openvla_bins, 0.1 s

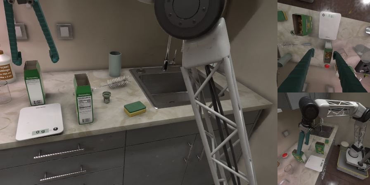R -432 -147 814, -21 61 77, -92 14 -36, 112. Camera 1471, 8 -86 -50

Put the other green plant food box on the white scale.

118 129 132 129 127 128 150
